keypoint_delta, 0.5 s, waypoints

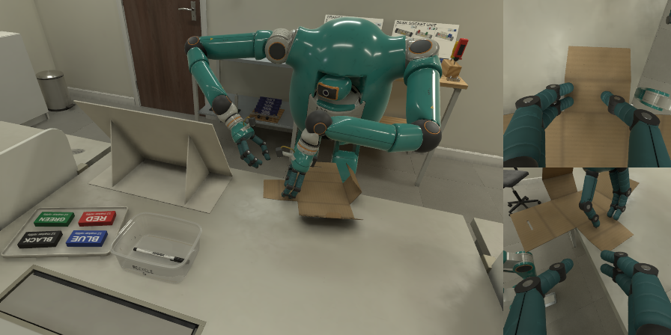R 55 549 875, 61 61 -51, -61 -5 -79, 40, tips 0 -29 146, 12 28 147, -12 28 147. L 135 574 749, -26 97 0, 7 1 100, 40, tips 0 29 146, 12 -28 147, -12 -28 146. Base. Camera 1345, 2 56 83, 100 -4 0

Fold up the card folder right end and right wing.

R531507539490498480486502495t500500500i500500500m500500500 L500504515506499500495499511t500500500i500500500m500500500 B500500500
